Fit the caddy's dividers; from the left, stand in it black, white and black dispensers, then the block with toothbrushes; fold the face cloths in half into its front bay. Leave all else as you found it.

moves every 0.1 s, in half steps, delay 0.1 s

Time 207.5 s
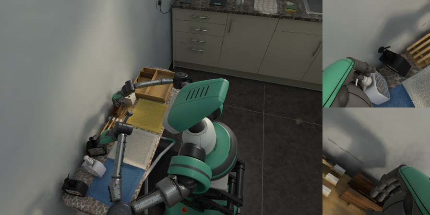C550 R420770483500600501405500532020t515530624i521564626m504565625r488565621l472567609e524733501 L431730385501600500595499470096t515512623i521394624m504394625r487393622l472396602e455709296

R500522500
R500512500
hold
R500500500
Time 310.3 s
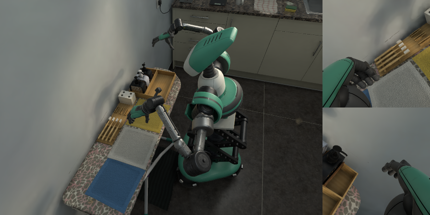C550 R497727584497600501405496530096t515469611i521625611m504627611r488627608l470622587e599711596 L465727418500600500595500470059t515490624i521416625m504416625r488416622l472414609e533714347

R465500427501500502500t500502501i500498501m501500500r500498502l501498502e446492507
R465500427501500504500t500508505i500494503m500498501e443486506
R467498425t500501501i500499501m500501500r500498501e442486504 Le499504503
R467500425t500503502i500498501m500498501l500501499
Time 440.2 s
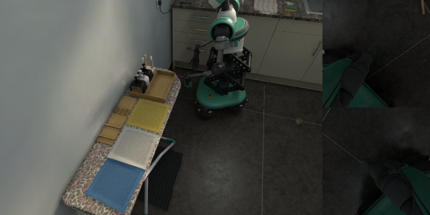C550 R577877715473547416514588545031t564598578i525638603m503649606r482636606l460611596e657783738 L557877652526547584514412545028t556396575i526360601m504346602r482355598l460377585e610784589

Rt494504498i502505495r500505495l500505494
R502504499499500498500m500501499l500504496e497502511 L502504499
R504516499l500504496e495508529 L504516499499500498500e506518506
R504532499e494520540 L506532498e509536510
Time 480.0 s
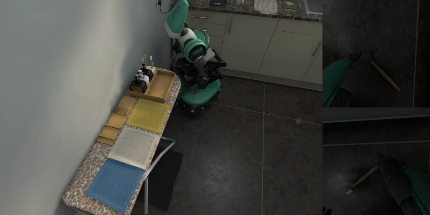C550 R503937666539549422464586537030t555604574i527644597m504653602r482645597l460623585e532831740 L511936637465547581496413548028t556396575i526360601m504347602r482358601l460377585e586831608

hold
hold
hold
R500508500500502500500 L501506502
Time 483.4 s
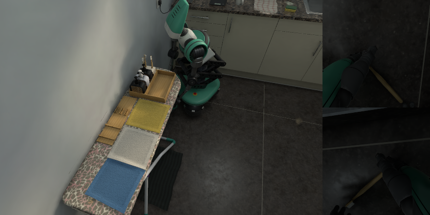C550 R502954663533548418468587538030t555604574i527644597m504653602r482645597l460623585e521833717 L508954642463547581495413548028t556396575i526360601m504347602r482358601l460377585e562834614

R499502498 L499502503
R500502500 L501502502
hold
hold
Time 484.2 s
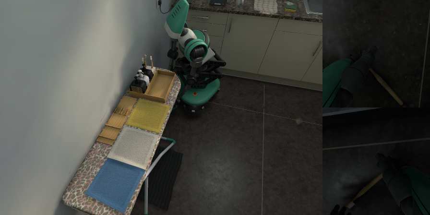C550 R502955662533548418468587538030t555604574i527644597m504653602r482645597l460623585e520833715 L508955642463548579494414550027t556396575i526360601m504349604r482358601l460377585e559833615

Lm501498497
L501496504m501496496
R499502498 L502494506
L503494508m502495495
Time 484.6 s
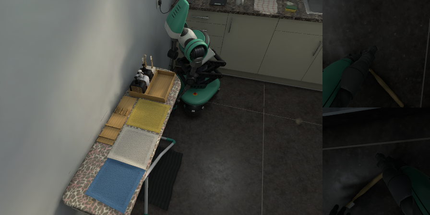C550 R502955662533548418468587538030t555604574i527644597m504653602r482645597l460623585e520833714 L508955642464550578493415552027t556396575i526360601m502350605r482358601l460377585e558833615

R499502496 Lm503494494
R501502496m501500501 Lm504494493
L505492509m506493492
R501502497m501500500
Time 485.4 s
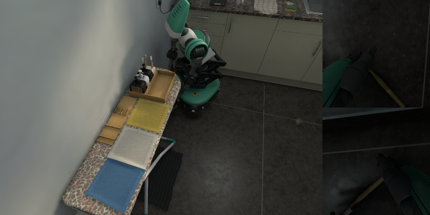C550 R500957663532555423463582544025t555604574i527644597m499644610r482645597l460623585e518832710 L508956642466553578495416555027t556396575i526359601m501350606r482358601l460377585e557833616

Rm506508493 Lm509492490
R500504500499500498500m509510491e500500500 L502504499499500498500m510491488
R500502500499502498500m510512490e501500502 Lm511491488
R505496496m512517486e509504520 Li500501500m512488485
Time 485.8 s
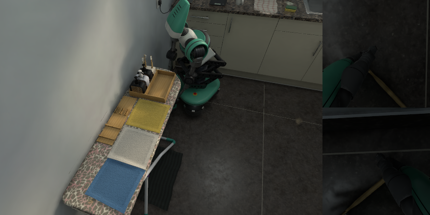C550 R499958663530562427460578549022t555604574i527644597m496638615r482645597l460623585e515831705 L506958643469561573493422562025t555396575i526359601m495354610r482358601l460377585e549831619

Rm512518483e518510541 Li500497496m517486483r500498497
R515486493477496493500m514527475 L527488498524500509500m501500499r500497496
Rm515527472 Lm495500500
R500502500499500498500m517527469 L500502500499500498500m497500500r500497496e498500501
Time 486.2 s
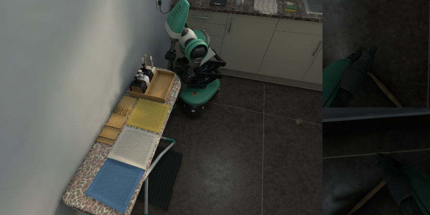C550 R498959661530564429462576552023t555604574i527644597m494640615r482645597l460623585e513829700 L507958642467558575494420559029t555396575i526359601m514345600r483358601l460377585e553832617

Rm522526467 Li501497496m491500500
R507504502m513513479e521518544 L500502500502500499500m495498497e502500499
Rm497495508e525522551 Li500501500m495501500e513504494
Rm491493512 Li500497496m500499496
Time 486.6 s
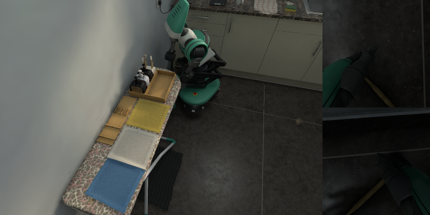C550 R499960662530565430462575553035t556604574i527644597m513664585r482645597l460623585e513830701 L502959642467563570494424565028t555396575i526360601m508347603r483358602l460377585e544830621

Rm496490516 Lm496498497
R503502497499500498500m496491512 L492498503501500502500m493496495
Rm495492510 Lm490496495
R506500494497500497500m494492509 Li500501500m492497496
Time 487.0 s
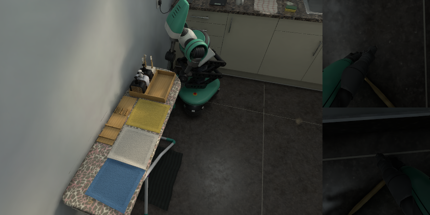C550 R498960663529568432460573556031t556604574i527644597m508657598r482645597l460623585e512829698 L502959642467565569495426567029t555396575i526359600m505346601r483358602l460377585e540829622

R509498495m494491509 Li501497496m498500500
Rm493494506 Lm499498498
Rm493491508 L503498501506500500500m499499499e549516484
R512496492m493494505e500502506 L504490501m499501502e596528466
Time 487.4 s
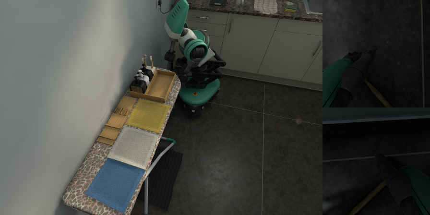C550 R497960663529568432459572556031t556604574i527644597m506655600r482645597l460623585e512828697 L502958642467564570494425566029t555396575i527359601m504345599r483358602l460377585e544830621

Rm494491507e496500501 L509480501504500499500m500503504e616528462
Rm494493505 L508472506502500499500i500501500m500502503e595518469
R511502507m498493505 L499478503i500497496m501501501e546504485
Rm499497502 L499490503i500497496e513500496
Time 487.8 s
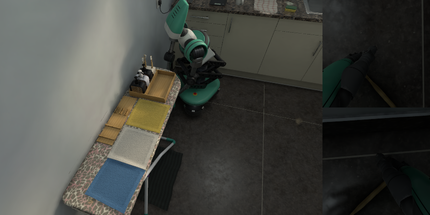C550 R498959661529566431460574554027t556604574i527644597m501648605r482645597l460623585e510828695 L503955642467564570493425566027t555396575i526361602m504347602r483358602l460377585e562834615

Rm499499501 Le500498500
Rm498501500 L501500502
hold
Rm496503499
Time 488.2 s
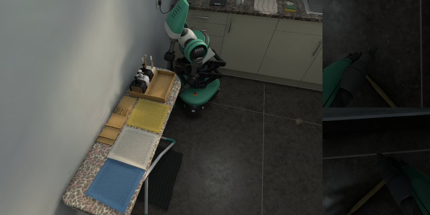C550 R498959663530566431460574554026t556604574i527644597m505645608r482645597l460623585e511828696 L503954642467563570494424565028t555396575i526360601m504347602r483358602l460377585e562834615

Rm496504498
Rm498503498 L499500503
Rm500503497 L497500503
Rm501503497
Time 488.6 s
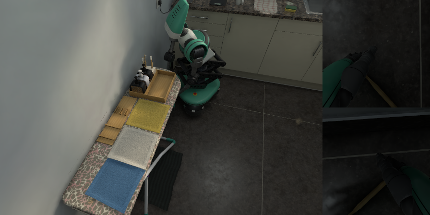C550 R498959661529566431460574554027t556604574i527644597m501648607r482645597l460623585e511827695 L503954642467563570494424565028t555396575i526360601m504347602r483358602l460377585e562834615

Rm502504497 L501500502
Rm502504496
R508504510499500496500m503505495
Rm503506493
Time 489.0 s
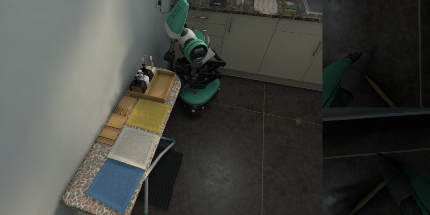C550 R498959661529566430461575554028t556604574i527644597m501650605r482645597l460623585e511827695 L503954643467563570494424565028t555396575i526360601m505347602r483358602l460377585e562834615

R506506511499500496500m504506494
R502506512497502497500m504506493
R495502504491502497500m501508492
R490500501486504496500e519522559
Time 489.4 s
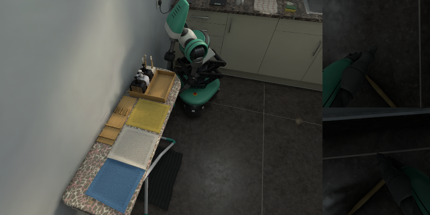C550 R498959662529566431462574555027t556604574i527644597m505647609r482645597l460623585e511828696 L503954643467563570494424565028t555396575i526360601m505347602r483358602l460377585e561834615

R488498502484504497500m501510490e528528577
R491492503482502496500m503512487e535532594
R492484503477502493500m505515483e542532608
R497474505475500494500m507517481e545528616
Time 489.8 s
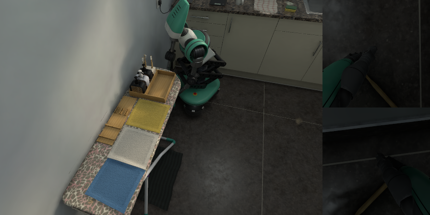C550 R495958662528564429463576553025t556604574i527644597m496643612r482645597l460623585e514831706 L503954643467563570494424565028t555396575i526360601m505347602r483358602l460377585e561834615

R499462509474506492500m510516482e545518611
R501450508477504493500m510512485
R505442503480498498500m502501499
R509446503485496499500m499498503
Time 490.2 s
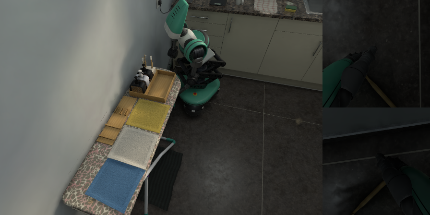C550 R495951664528555421467583546033t556604574i527644597m507659594r482645597l460623585e523834726 L503954643467563570494424565028t555396575i526360601m505347602r483358602l460377585e562834615

R513450502489496497500m497496505
R515452499491496497500
R515456499492496496500m499498502
R515462499m500498502
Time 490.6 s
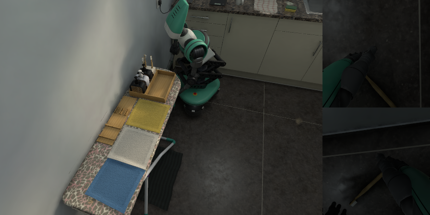C550 R498942665531550419468585541031t556604574i527644597m504655600r482645597l460623585e527832735 L503954643467563570494424565028t555396575i526360601m505347602r483358602l460377585e562834615

R512472498496498499500
R508482497496498499500
hold
hold
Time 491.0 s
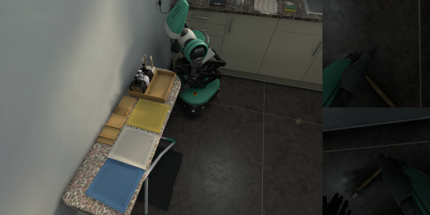C550 R500936665533548419468587538030t556604574i527644597m504653601r482645597l460623585e529831741 L503954643467563570494424565028t555396575i526360601m505347602r483358602l460377585e562834615

hold
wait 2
R502502499
R504508501
hold
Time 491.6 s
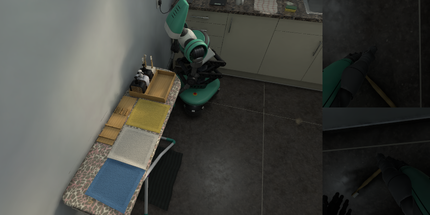C550 R500937665533548419468587538030t556604574i527644597m504653602r482645597l460623585e529831741 L503954643467563570494424565028t555396575i526360601m505347602r483358602l460377585e562834615

hold
hold
R501506502 L502498499503500501500
R503514501501502497500 L504496499504498501500
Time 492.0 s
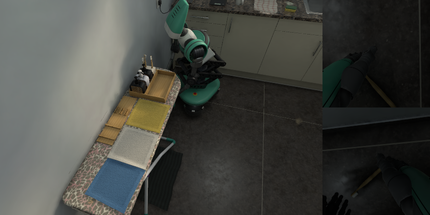C550 R501937665533548419468587538030t556604574i527644597m504653602r482645597l460623585e529831740 L503954643467563570494424565028t555396575i526360601m505347602r483358602l460377585e561834615

R503520497 L508494497506498500500
R503522495500502500500 L508492497507498502500
R503524495500504500500 L509492495509500501500
R500526494500504500500 L509492495511500503500
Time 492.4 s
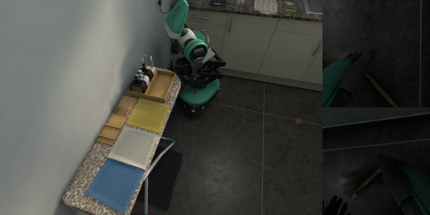C550 R501942665532547418469587538030t556604574i527644597m504653602r482645597l460623585e528832736 L504953642466559573494421561028t555396575i526360601m505347602r483358602l460377585e565834612

R500528494500504500500 L509490495511498503500
R502528493 L509490497511498503500
R503528495500504500500 L511490496511498501500
R501528496 L509492495509500501500
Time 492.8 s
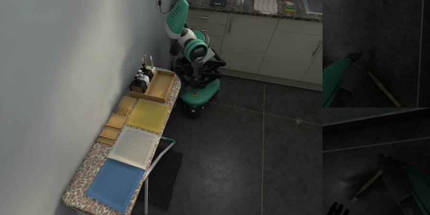C550 R501947663530547417470587539030t556604574i527644597m504653602r482645597l460623585e526833731 L506951642464554576494417555028t555396575i526360601m505347602r483358602l460377585e567834609

R501526497 L511494496511500503500
R499522498 L508496497509498503500
R500520500 L508502499
R502514499 L508508506502500499500
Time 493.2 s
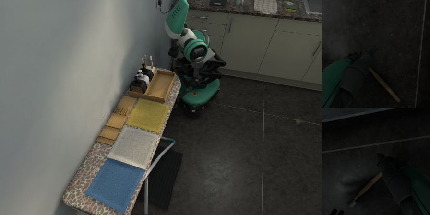C550 R501952663529547417471587539030t556604574i527644597m504653602r482645597l460623585e523834723 L507950641463548580495413550028t555396575i526360601m505347602r483358602l460377585e568833606

R502508499 L506514506
L501516504
L503514501
L501510502
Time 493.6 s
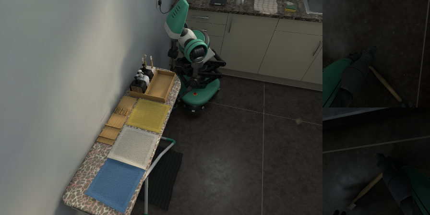C550 R501954663529547417471587539030t556604574i527644597m504653602r482645597l460623585e521834718 L509952642463547580495413549028t555396575i526360601m505347602r483358602l460377585e564834609

L502506499500500500500
hold
hold
hold
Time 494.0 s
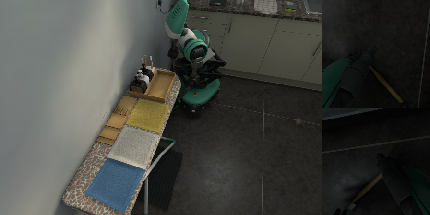C550 R501954663529547417471587539030t556604574i527644597m504653602r482645597l460623585e521834718 L509953642463547580495413549028t555396575i526360601m505347602r483358602l460377585e563834610

hold
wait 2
L499500498
hold
hold
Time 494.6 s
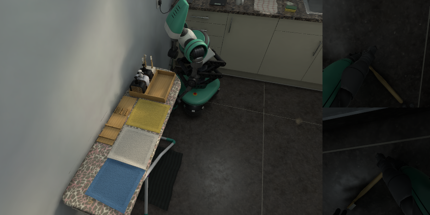C550 R501954663529547417471587539030t556604574i527644597m504653602r482645597l460623585e521834718 L509953642463547580495413549028t555396575i526360601m505347602r483358602l460377585e563834610

hold
R499500498 L499500503
R498500494 L497500505
R499500492 L496500508
R502500493 L498500507
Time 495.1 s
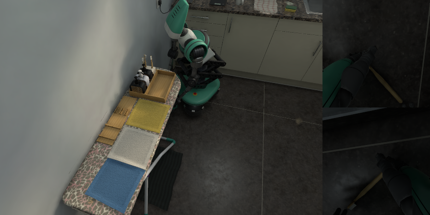C550 R501954662529547417471587539030t556604574i527644597m504653602r482645597l460623585e521833718 L508954642463547580495413549028t555396575i526360601m505347602r483358602l460377585e562834610

R503500495 L498500507
R503498495 L498500507
R503498495 L496498506
R503498495 L497498505
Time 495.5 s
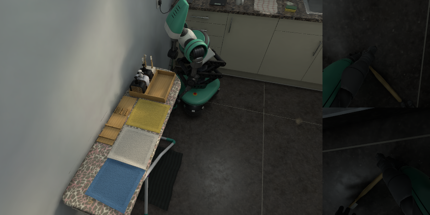C550 R501954661529547417471587539030t556604574i527644597m504653602r482645597l460623585e521833717 L508954644463547580495413549028t555396575i526360601m505347602r483358602l460377585e561834611

L499498503
R501496497 L499496503
R500492500498500501500 L500490500m500500501
R501486502m500499502 L502486499503500501500
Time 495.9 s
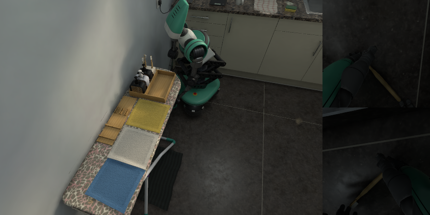C550 R502954660529548417471587540030t556604574i527644597m504654601r482645597l460623585e521834718 L507953644463547580495413549029t555396575i526360601m505346601r483358602l460377585e563834611

R499480504496500499500 L503482497505500503500e522498476
R499476504493500498500 L503476497507502502500m500503503e526498470
R498470507492498496500m500498502 L503470495508502504500m500504504
R499468509490498495500 L504468494509502503500m500503503
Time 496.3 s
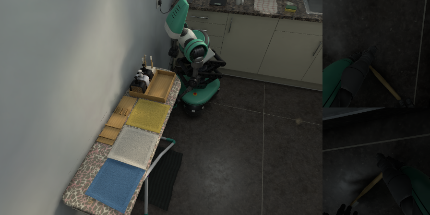C550 R501950661529545416471588537030t556604574i527644597m504654601r482645597l460623585e523834724 L508950644463545581496412547029t555396575i526360601m505346602r483358602l460377585e566833607

R498466507491498497500 L502466493509502503500m500500499
R497468505491498497500 L502468493509502503500
R499474504491498497500 L503474495509500503500
R497480505 L501480497508500504500m499501501
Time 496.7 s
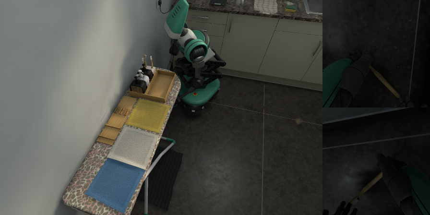C550 R501944662532540414473591532030t556604574i527644597m504654602r482645597l460623585e525833732 L508943642463539584498409542028t555396575i526360601m505346601r483358602l460377585e573832601

R499490504496500499500 L502488499m499500501
R502496499
Lm500501502
hold
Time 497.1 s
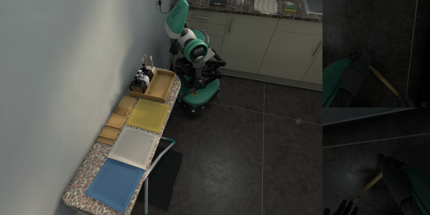C550 R501941663532537413473592529030t556604574i527644597m504653602r482645597l460623585e526832735 L509941642462536585499408539029t555396575i526360601m504345600r483358602l460377585e576832600

R500498500 Lm501502502
Lm501502502
Lm501502502
L499498503
Lm500502502
hold
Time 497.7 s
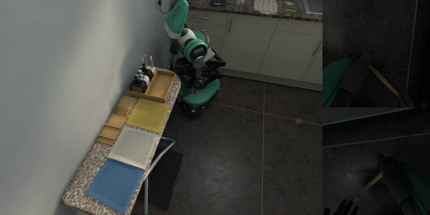C550 R501941663532537413473592529030t556604574i527644597m504654602r482645597l460623585e526832735 L509941642462536585499408539029t555396575i526360601m505346601r483358602l460377585e575832600

hold
R500494500497500499500 L500494500503500501500
R499488503 L499488498504500501500
R499480504495498497500 L501480496505502503500
R499476504492498496500m501498503 L503474495507502502500
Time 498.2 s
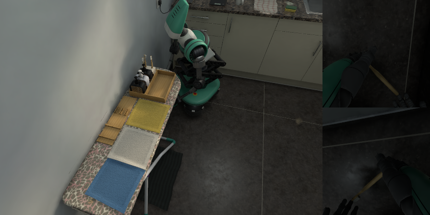C550 R501939663533535412474593527030t556604574i527644597m504654601r482645597l460623585e526832737 L509938642463534586500407537028t555396575i526360601m505346601r483358602l460377585e577831598

R497472505491498497500 L504472494508502504500
R498472507491500497500 L504472494509500503500m500502502
R498472507491500497500m500496504 L503472495509500503500
R499474504492498496500m500497502 L501474496509502503500
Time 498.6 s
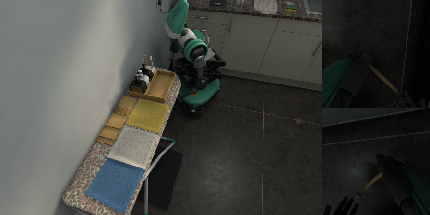C550 R501934664534530411476594523030t556604574i527644597m505654602r482645597l460623585e527831741 L509933640462529588502405532028t555396575i526359601m505347601r483358602l460377585e580830596

R499478503493498498500m500496503 L503478497508502504500m499503503
R499484503m500498501 L501484497
R501490502496500499500m499498502 Lm499503504
Rm499499501 L500496500m500503504
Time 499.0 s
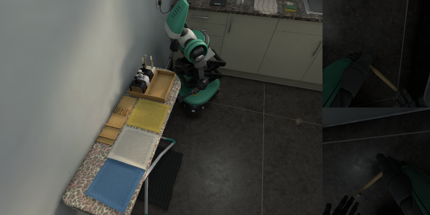C550 R500930666535527410476595519029t556604574i527644597m505652602r482645597l460623585e527829745 L510929639463526589503404529028t555396575i526359601m504347602r483358602l460377585e583829593

hold
Rm500499502 Lm501502503
B500500499
Lm501501502 B497503495
